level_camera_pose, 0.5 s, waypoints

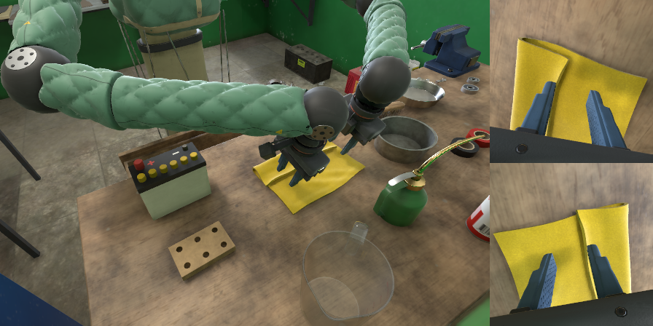R 77 464 433, -17 95 24, -55 -30 78, 36. L 219 463 532, -17 96 24, 55 29 -78, 36. Base. Camera 1396, -3 70 71, 100 5 0
R519616358483595524445470578036 L555616383483596524555529422036 B500500500

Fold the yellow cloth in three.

R525610350500600500442500581036 L561610375500600500558500418036
